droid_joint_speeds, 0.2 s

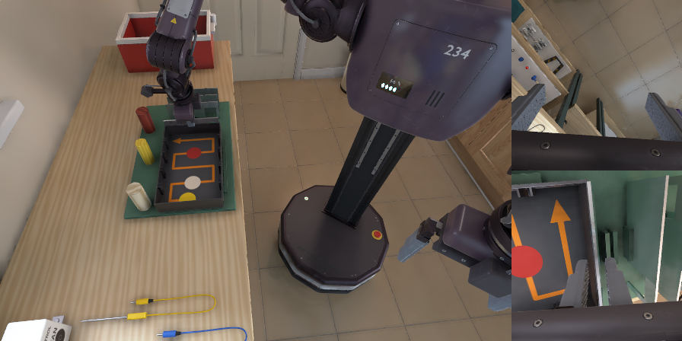R joints -3 116 -30 114 -67 6 -18, 258 -529 904, -24 -18 -95, -75 -59 30, 18. L joints 139 32 -122 108 -75 38 159, 451 148 1107, 0 0 -100, 0 100 0, 110. Torso joints 727. Base. Camera 690 -22 1500, -50 -31 -80, -54 84 1

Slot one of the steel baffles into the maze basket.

[-0.07, -0.07, -0.04, -0.04, 0.07, -0.08, -0.04, 0.84, 0.00, 0.01, 0.00, 0.00, 0.00, 0.00, 0.00, 0.00, 0.000, 0.000, 0.000, 0.00]
